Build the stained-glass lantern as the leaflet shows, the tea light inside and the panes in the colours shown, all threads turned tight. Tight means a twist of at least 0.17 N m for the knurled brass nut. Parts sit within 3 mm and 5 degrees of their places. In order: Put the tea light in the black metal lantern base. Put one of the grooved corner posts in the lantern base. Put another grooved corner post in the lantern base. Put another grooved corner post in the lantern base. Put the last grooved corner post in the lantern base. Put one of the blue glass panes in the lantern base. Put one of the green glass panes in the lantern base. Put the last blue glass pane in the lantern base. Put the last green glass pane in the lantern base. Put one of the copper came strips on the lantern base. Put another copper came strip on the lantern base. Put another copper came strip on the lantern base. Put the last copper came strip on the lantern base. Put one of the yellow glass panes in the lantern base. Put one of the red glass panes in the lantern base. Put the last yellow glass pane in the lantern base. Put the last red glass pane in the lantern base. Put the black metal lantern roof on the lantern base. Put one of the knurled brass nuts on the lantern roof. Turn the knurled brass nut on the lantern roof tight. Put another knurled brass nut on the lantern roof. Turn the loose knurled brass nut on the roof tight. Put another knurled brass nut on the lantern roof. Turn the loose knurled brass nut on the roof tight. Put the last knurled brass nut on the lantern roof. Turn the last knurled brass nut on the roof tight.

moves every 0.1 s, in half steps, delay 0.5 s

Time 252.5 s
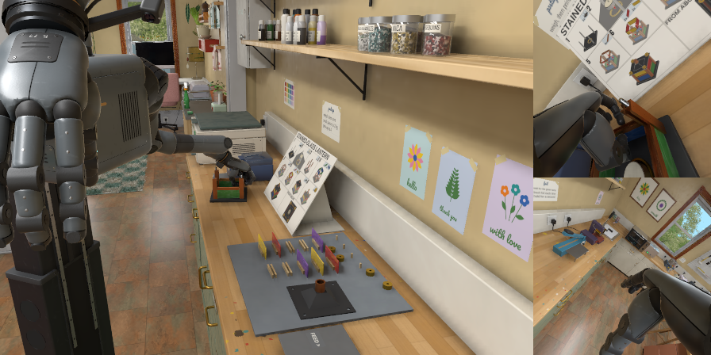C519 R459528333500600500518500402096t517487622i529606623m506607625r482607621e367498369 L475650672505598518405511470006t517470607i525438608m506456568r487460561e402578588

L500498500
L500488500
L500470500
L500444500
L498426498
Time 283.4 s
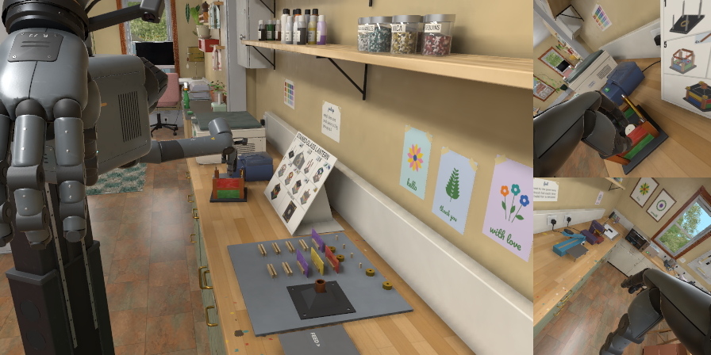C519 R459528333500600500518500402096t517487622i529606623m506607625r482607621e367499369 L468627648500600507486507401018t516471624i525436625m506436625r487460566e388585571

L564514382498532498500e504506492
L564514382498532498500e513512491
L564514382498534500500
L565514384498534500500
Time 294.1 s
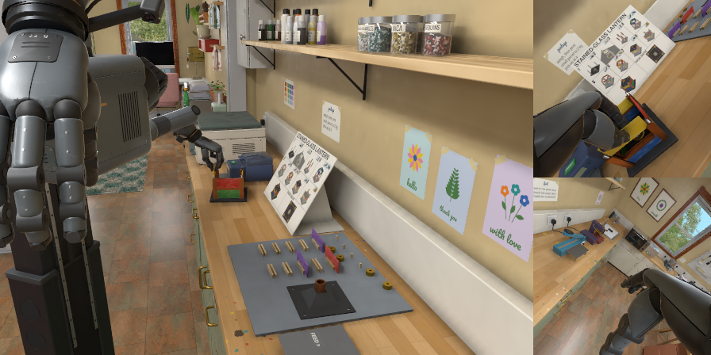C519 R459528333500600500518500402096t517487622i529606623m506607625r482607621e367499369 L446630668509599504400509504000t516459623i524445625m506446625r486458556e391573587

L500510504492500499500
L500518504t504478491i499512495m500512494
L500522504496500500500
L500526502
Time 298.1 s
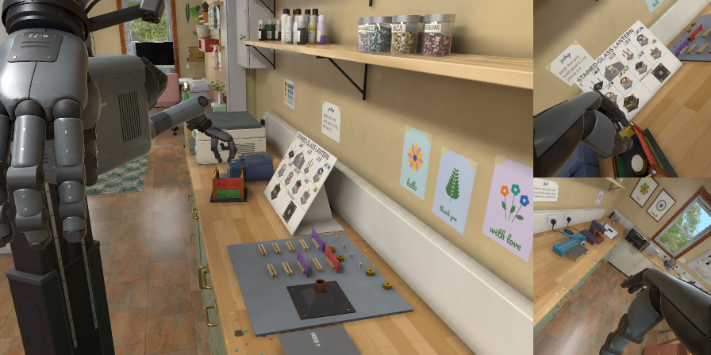C519 R459528333500600500518500402096t517487622i529606623m506607625r482607621e367499369 L463614651509600501400509499018t516470624i525435625m506436624r487460567e385577580

L577492397500496498500
L575496397500496500500e536532474
L575500399500496500500
L575504397500496500500
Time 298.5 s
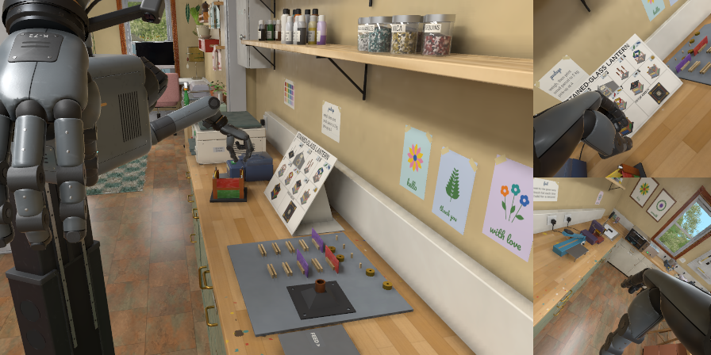C519 R459528333500600500518500402096t517487622i529606623m506607625r482607621e367499369 L480609631509600500400509496018t516470624i525435625m506436624r487460567e386581575

L573508396500496500500
L573510396500496500500
L573514394500496500500
L571518396500496500500e549518487
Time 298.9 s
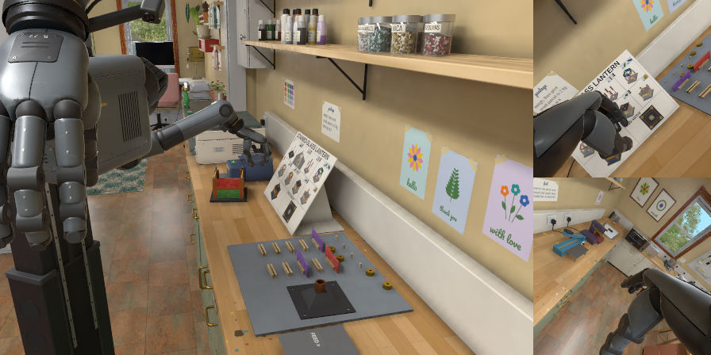C519 R459528333500600500518500402096t517487622i529606623m506607625r482607621e367498369 L496607608509600501401509492018t516470624i525435625m506436624r487460567e393588569

L569524396500496500500e549514489
L565530398500496500500e554518473
L565534396498496500500e556518471
L565538396500496500500e555510483
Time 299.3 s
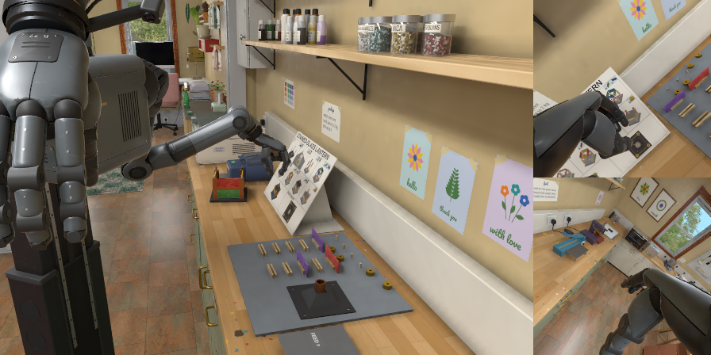C519 R459528333500600500518500402096t517487622i529606623m506607625r482607621e367499369 L512608586509600501401509489018t516470624i525435625m506436624r487460567e404594563

L561544398500494498500e554510475
L558552401500494498500e550510463
L552560403500496500500e550504475
L548566409500496500500e546502473
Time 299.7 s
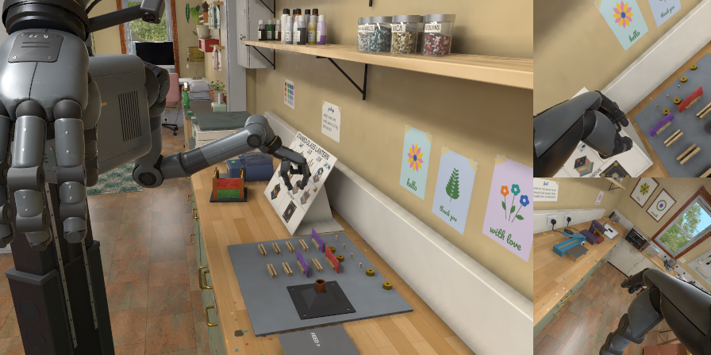C519 R459528333500600500518500402096t517487622i529606623m506607625r482607621e367499369 L526614563509600501401509486018t516470624i525435625m506436624r487460567e416598559

L537568422500496500500e539500480
L528560440498496498500e533498492
L518544461498496498500e520498495
L509530479
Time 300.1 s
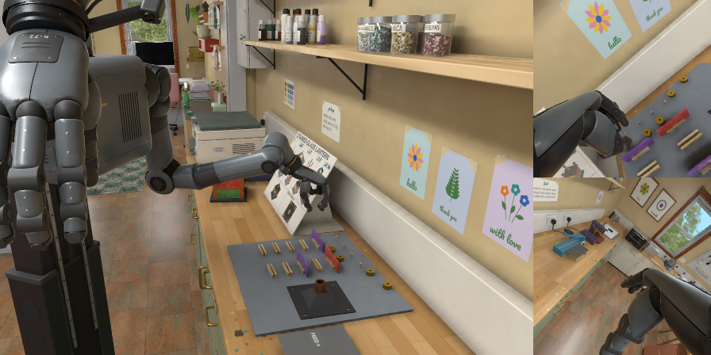C519 R459528333500600500518500402096t517487622i529606623m506607625r482607621e367499369 L539624541509600502402509482019t516470624i525435625m506436624r487460567e427599554

L503514490
hold
hold
hold
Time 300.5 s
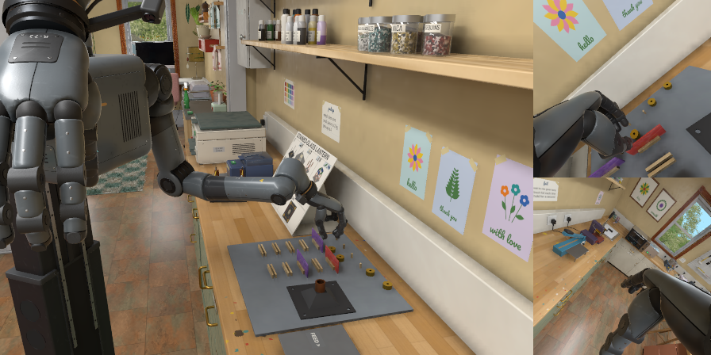C519 R459528333500600500518500402096t517487622i529606623m506607625r482607621e367499369 L547637525509600502403509479019t516470624i525435625m506436624r487460567e435599550

hold
hold
hold
L500510500
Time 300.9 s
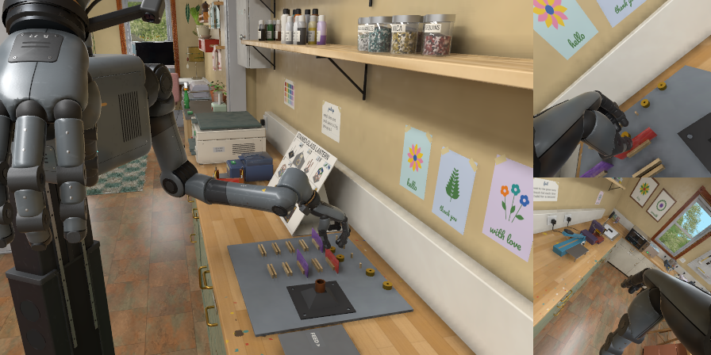C519 R459528333500600500518500402096t517487622i529606623m506607625r482607621e367499369 L548639523509600502403509479019t516470624i525435625m506436624r487460567e435599550

L500522500
L500532500
L500538500
L500536500
L498526500
L498514500
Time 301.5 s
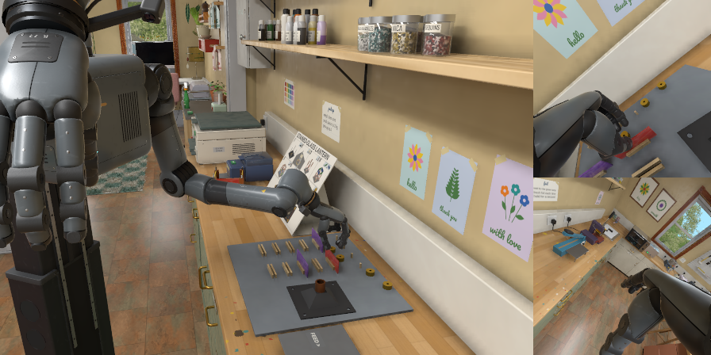C519 R459528333500600500518500402096t517487622i529606623m506607625r482607621e367499369 L548642523509600502403509479019t516470624i525435625m506436624r487460567e435599549

hold
hold
hold
Lt500493499i500505500m500504500
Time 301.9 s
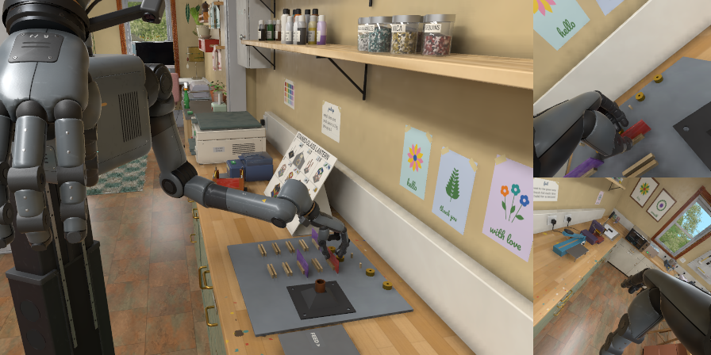C519 R459528333500600500518500402096t517487622i529606623m506607625r482607621e367499369 L548649523509600502403509479019t516470624i525435625m506436624r487460567e435599548

hold
Lt500494500i500505500m500504500
Lt500496500i499505500m500504500
Lt500497500i500505500m500504500
Lt500496500i499506500m500504500
Lt500496500i499506500m500505500
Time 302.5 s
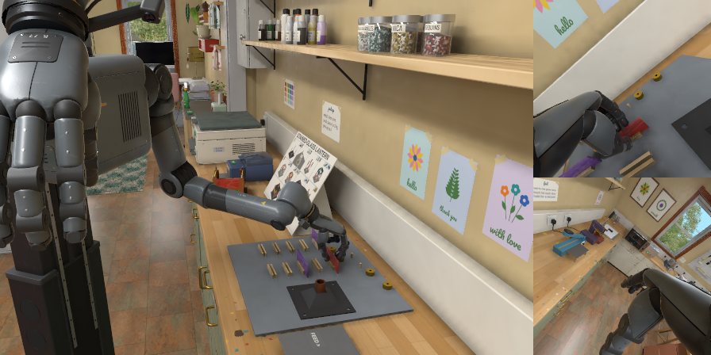C519 R459528333500600500518500402096t517487622i529606623m506607625r482607621e367499369 L548649523509600502403509479013t516467624i525438625m506437624r487460567e435599548

Lt500501500i500501499
Li500500499m500505500
Lt501489497i499506498m500502499r500500499
Lt503479493i499511497m500505497r500500497
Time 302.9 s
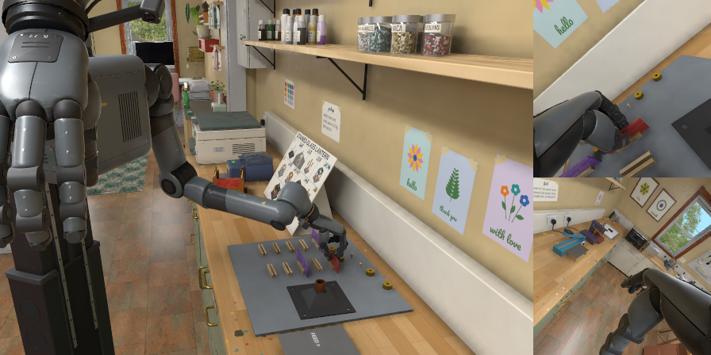C519 R459528333500600500518500402096t517487622i529606623m506607625r482607621e367499369 L548649523509600502403509479003t517462624i524444625m506442624r487460567e435599548

Lt504473489i499514495m500508494
Lt503476490m500510494r500500497
Li499515494r500500497
Lr500500497
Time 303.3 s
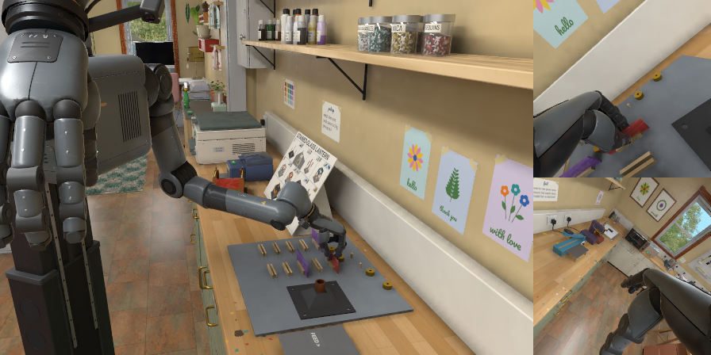C519 R459528333500600500518500402096t517487622i529606623m506607625r482607621e367499369 L548649523509600502403509479001t516464624i524445625m506447625r487460567e435599548

Lr500500497
hold
L500494502t504476490r500499497
L502480500
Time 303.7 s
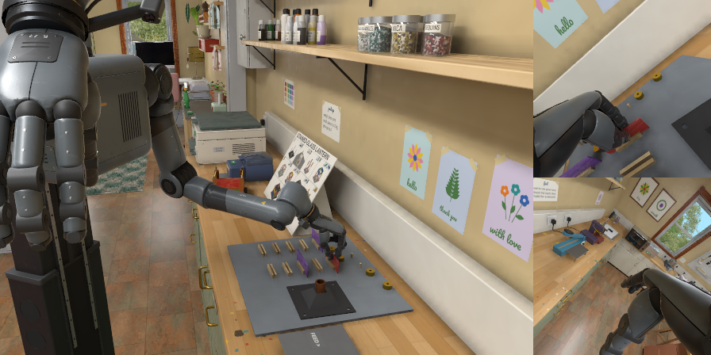C519 R459528333500600500518500402096t517487622i529606623m506607625r482607621e367499369 L548649523509600502403509479000t516460624i524446625m506446624r487460563e435599548

L500460504500498500500
L495442510500496500500r500499499
L482436533500490500500
L466440562500482502500
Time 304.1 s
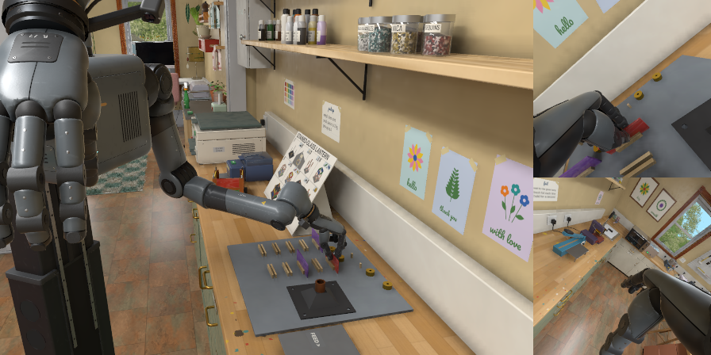C519 R459528333500600500518500402096t517487622i529606623m506607625r482607621e367499369 L548649523509600502403509479000t516460624i524447625m506446624r487459560e435599548

L453446585500476502500
L446450601500474502500e450498531
L441454610500472502500e448494531
L439458614500470502500e448494527
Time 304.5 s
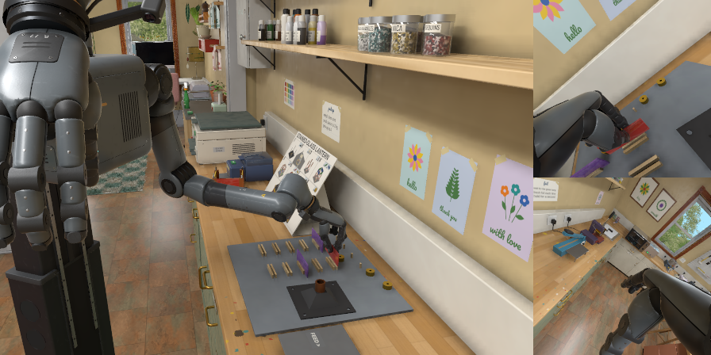C519 R459528333500600500518500402096t517487622i529606623m506607625r482607621e367499369 L546638527509600502404509475000t516460624i524447625m506446624r487458557e433599550

L439462614500472502500
L439466616500472502500
L439472616502472500500
L436476618502472500500
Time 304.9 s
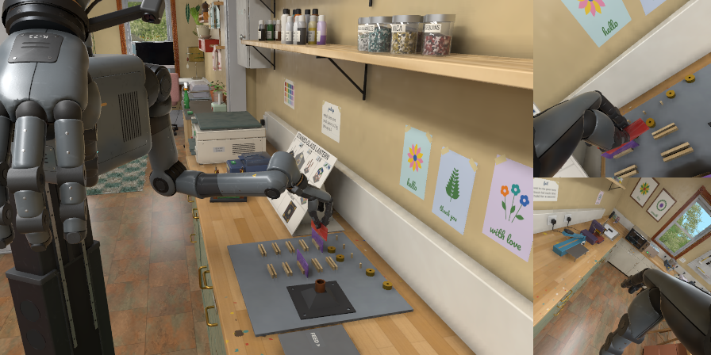C519 R459528333500600500518500402096t517487622i529606623m506607625r482607621e367499369 L537629544508600503409508460000t516460624i524447625m506446624r487458557e423599556

L437478616500474502500
L437482616500474502500e463484522
L439486616502474500500e465482522
L436490618502474500500i499516493m500509495r500499499
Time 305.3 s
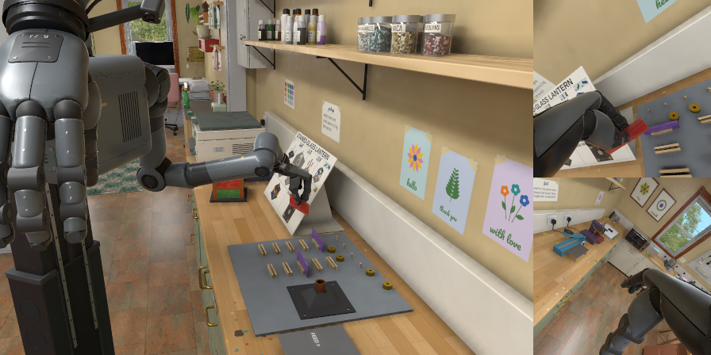C519 R459528333500600500518500402096t517487622i529606623m506607625r482607621e367499369 L524621569506600503419507442000t516460624i524447625m506446624r487458557e412597560

L436492618502474500500
L436494620502472500500
L438496618502472500500
L436498618502474502500e488484525
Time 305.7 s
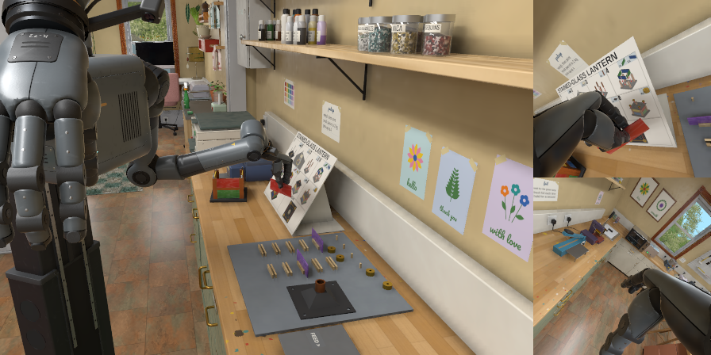C519 R459528333500600500518500402096t517487622i529606623m506607625r482607621e367499369 L510617595505600505432507427000t516460624i524447625m506446624r487458557e403594564

L436500618502474500500e492484528
L436504618502472500500e498486526
L436508618502470500500e504486528
L438510618502472500500
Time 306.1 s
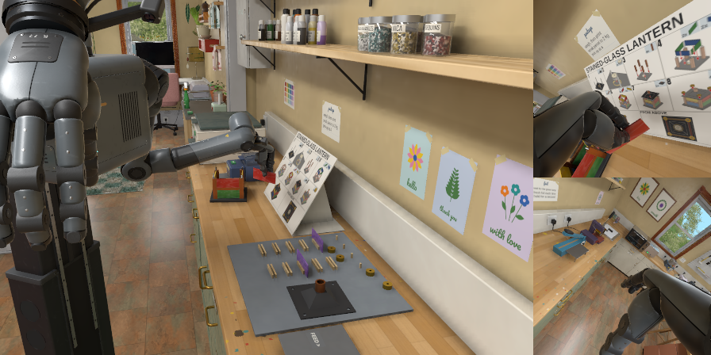C519 R459528333500600500518500402096t517487622i529606623m506607625r482607621e367499369 L496615620504600506448507415000t516460624i524447625m506446624r486457556e399591567

L438512618502470500500
L439516616502470500500
L443518607504470498500
L450518593504474498500
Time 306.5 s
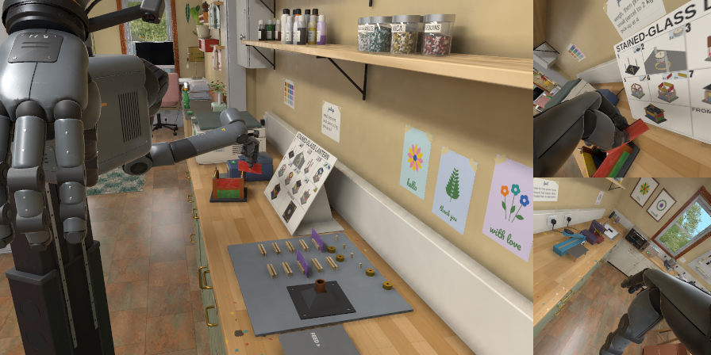C519 R459528333500600500518500402096t517487622i529606623m506607625r482607621e367499369 L483616646502600507466507406000t516460624i524447625m506446624r486457556e398588573

L464514568502480500500
L477510543502486500500
L489506521
L496500508
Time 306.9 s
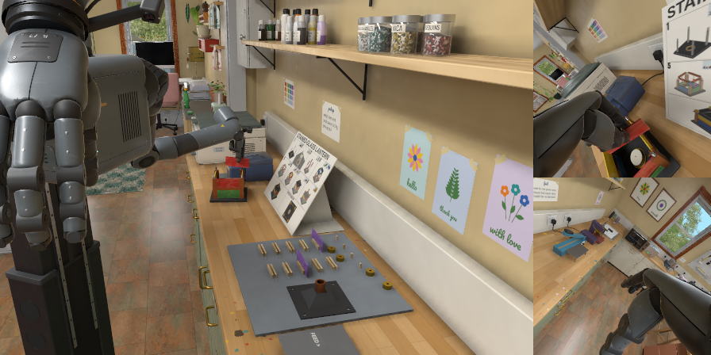C519 R459528333500600500518500402096t517487622i529606623m506607625r482607621e367499369 L469619671501600507487507401000t516460624i524447625m506446624r486457556e403585580

hold
L500500500
hold
hold
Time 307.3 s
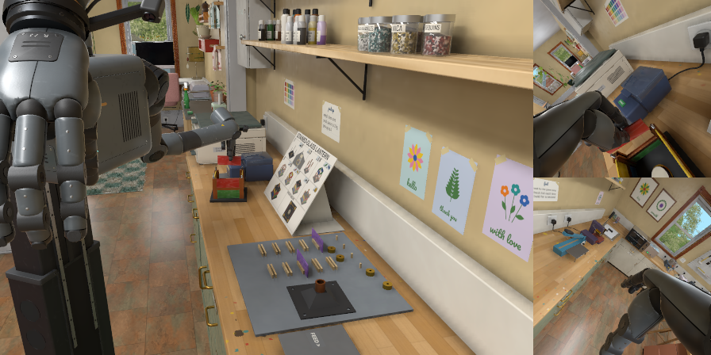C519 R459528333500600500518500402096t517487622i529606623m506607625r482607621e367499369 L462622684501600508501508400000t516460624i524447625m506446624r486457556e407583584

Lt505477490i499516493m500509496
hold
hold
L502506498500496504500
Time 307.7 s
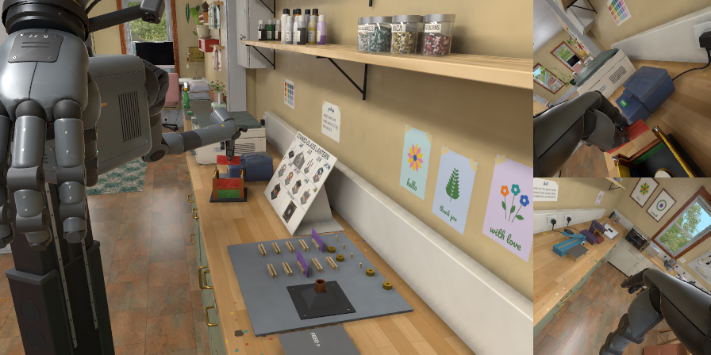C519 R459528333500600500518500402096t517487622i529606623m506607625r482607621e367499369 L462622685500600509501509400000t516460624i524447625m506446624r486457556e407583584

L504514498500494506500
L504518500500494504500
L504518500500496502500
L502516500
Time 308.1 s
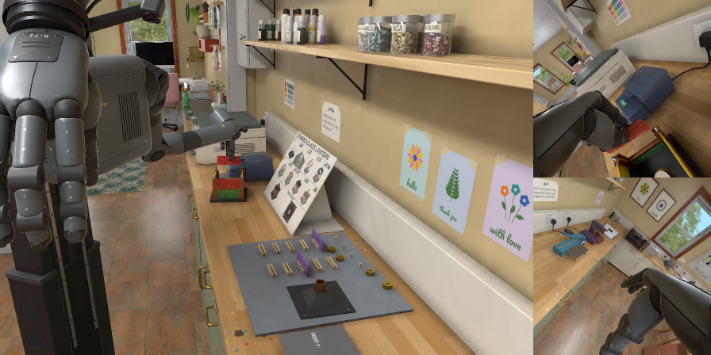C519 R459528333500600500518500402096t517487622i529606623m506607625r482607621e367499369 L462623685500600509501509400000t516460624i524447625m506446624r486457556e407583584

L500512500500498500500
L502508500
L504504500
L504504500
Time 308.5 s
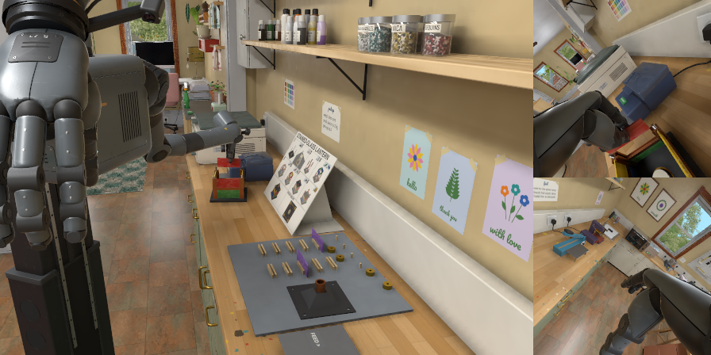C519 R459528333500600500518500402096t517487622i529606623m506607625r482607621e367499369 L463626684497600509504509400000t516460624i524447625m506446625r486457556e410583584

L502506500500500498500
L500508500500500496500
L500508500
hold
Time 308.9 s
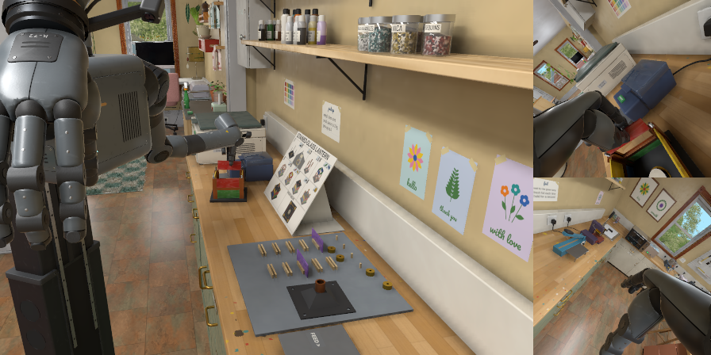C519 R459528333500600500518500402096t517487622i529606623m506607625r482607621e367499369 L463628685497600508505509401000t516460624i524447625m506446624r486457556e411584584

hold
R500500500 L502500498
hold
L502502500500500498500
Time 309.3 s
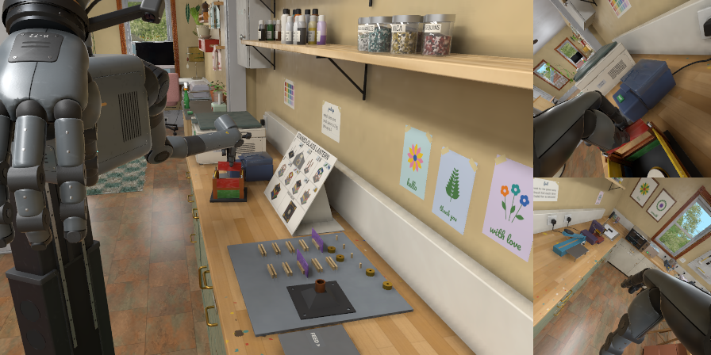C519 R459528333500600500518500402096t517487622i529606623m506607625r482607621e367499369 L463630685498600509505509401000t516460624i524447625m506446624r486457556e411584584

L500506500500500496500
L498512500500500494500i499517492
L496518500501500492500
L498524500
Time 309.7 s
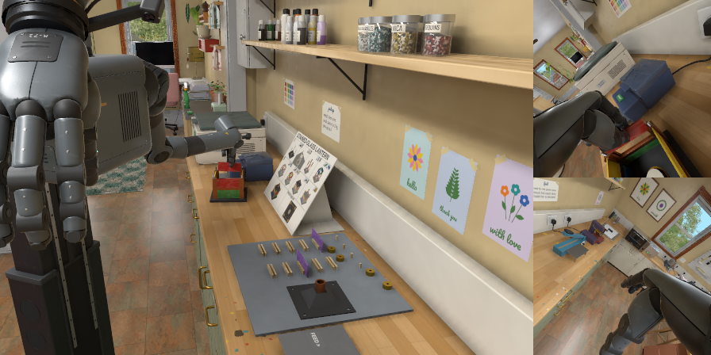C519 R459528333500600500518500402096t517487622i529606623m506607625r482607621e367499369 L463630684498600509505509401000t516460624i524447625m506446624r486457556e411584584

L498526500
R502500500 L498524500
L498520500500500498500
L498516500
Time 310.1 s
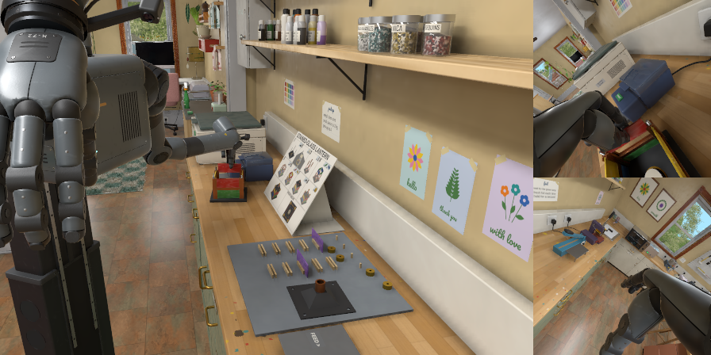C519 R459528333500600500518500402096t517487622i529606623m506607625r482607621e367499369 L463632684502600509506509401000t516460624i524447625m506446624r486457556e410585583

L500508500
hold
hold
Lt504483494i499513495m500506497
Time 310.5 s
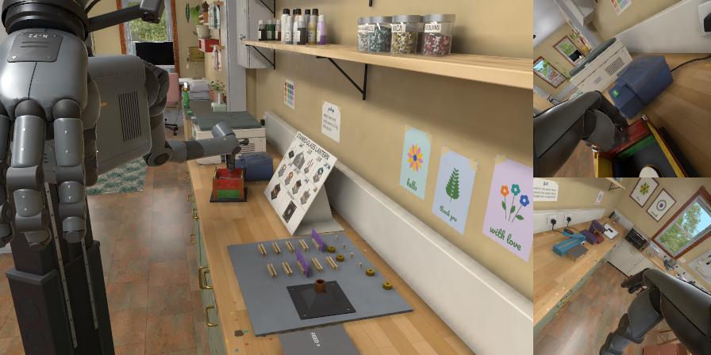C519 R459528333500600500518500402096t517487622i529606623m506607625r482607621e367499369 L462638684504600509506509401000t516460624i524447625m506446624r486457556e411586582

Lt501494498i500504498m500502499
Lt500501500i500499500m500499500
Lt500501500i500499500m500499500
Lt500501500i500498500m500498500
Lt500502500i500498500m500498500
Lt500505500i501493500m500495500r500501502
Lt501508500i501492500m500493500r500501505
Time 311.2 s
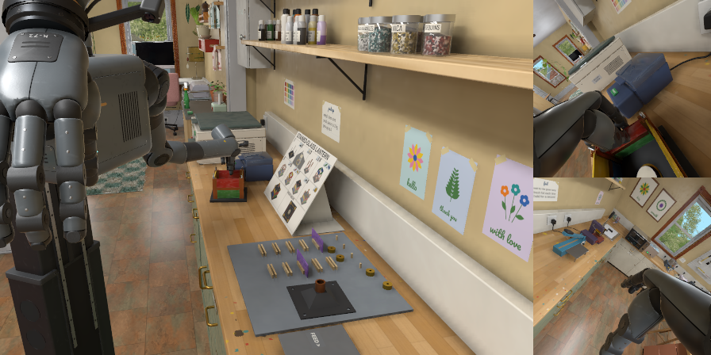C519 R459528333500600500518500402096t517487622i529606623m506607625r482607621e367499369 L462638684504600509506509401000t516461624i524446625m506445625r486457556e411586582

Lt501506500r500501505
Lr500501505
Lr500501505
Lr500501504
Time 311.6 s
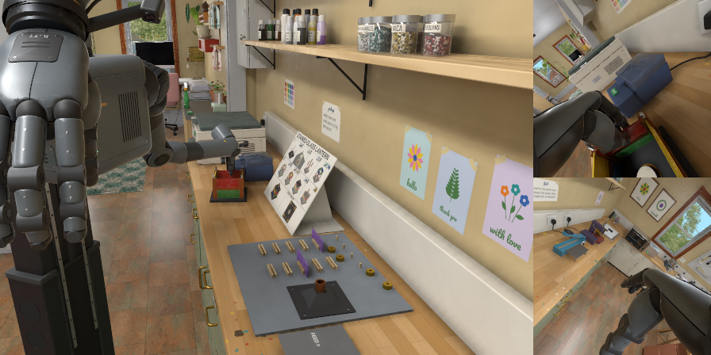C519 R459528333500600500518500402096t517487622i529606623m506607625r482607621e367499369 L462638684504600509506509401004t516464624i524444625m506443625r486457556e411586582

Lr500501503
hold
hold
L500488500
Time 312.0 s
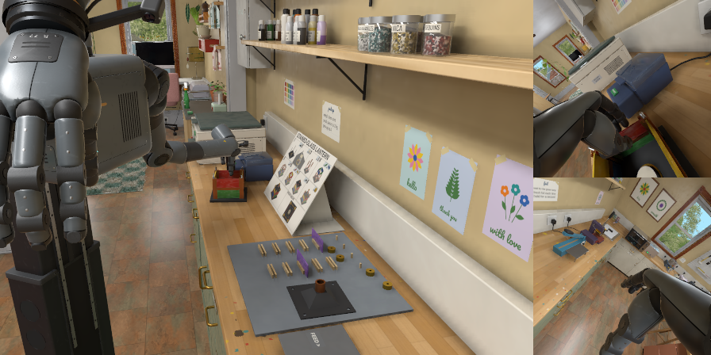C519 R459528333500600500518500402096t517487622i529606623m506607625r482607621e367499369 L462638684504600509506509401017t517470624i525436625m506436625r487459562e411586582

L500472500e488492507
L504448494500504500500
L513434485500508502500t500501500i500499500m500498500
L530444464498518502500t500507500i501493500m500493500
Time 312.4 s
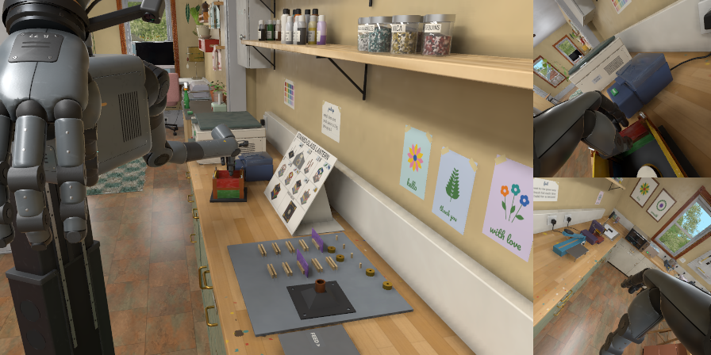C519 R459528333500600500518500402096t517487622i529606623m506607625r482607621e367499369 L462638684504600509506509401017t517470624i525436625m506436625r487460566e411586582

L552466441498528502500t500512500i501488500m500488500
L567478418500538504500t500512500i501489500m500489500
L576482405500544504500
L577486395498546504500
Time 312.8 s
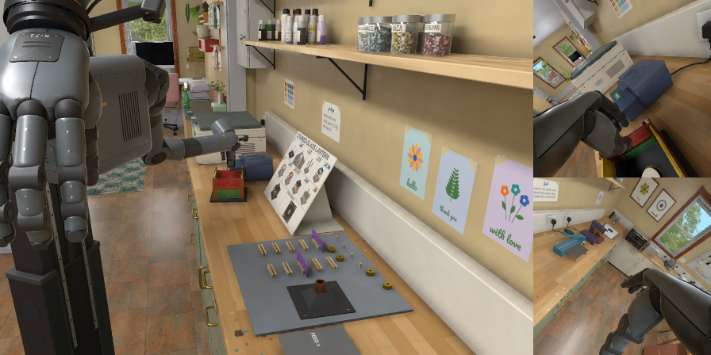C519 R459528333500600500518500402096t517487622i529606623m506607625r482607621e367499369 L464627682503600509502509400019t517471624i525436625m506435625r487460566e407584582

L573488392498544504500e479502489
L571488390498544502500
L567492388498544502500
L565494386498542502500
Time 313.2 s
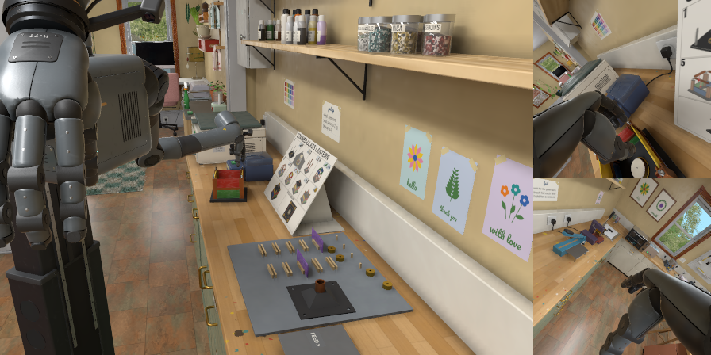C519 R459528333500600500518500402096t517487622i529606623m506607625r482607621e367499369 L477622667503600508477509403042t517483624i526424625m506424625r487460566e403586579

L564494382498542502500
L562496382498542502500
L558498381498542504500
L554500381498540502500e508500504
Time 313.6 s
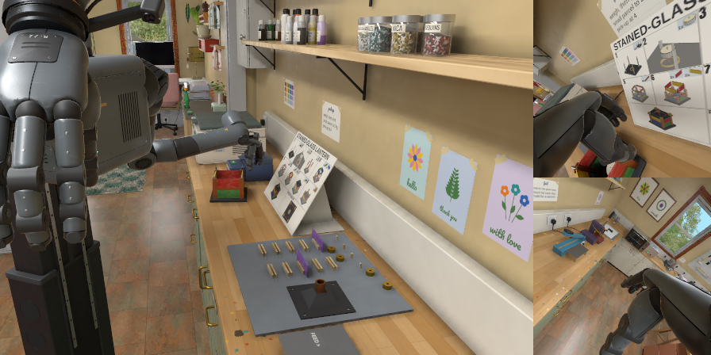C519 R459528333500600500518500402096t517487622i529606623m506607625r482607621e367499369 L492619644503600507447508415044t517484624i526423625m506423625r487460566e399587576

L552500379498540502500
L550502379498540502500
L548504377498540502500
L544506377498540502500
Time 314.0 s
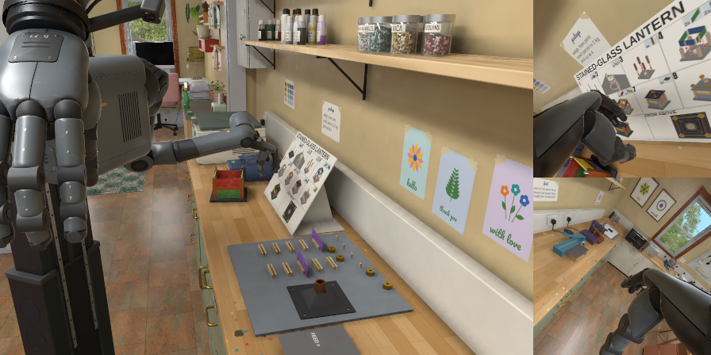C519 R459528333500600500518500402096t517487622i529606623m506607625r482607621e367499369 L505618618503600505424506435044t517484624i526423625m506423625r487460566e400588574

L542506376498540500500
L540508374496540500500
L536510374498540502500
L534512376498540502500
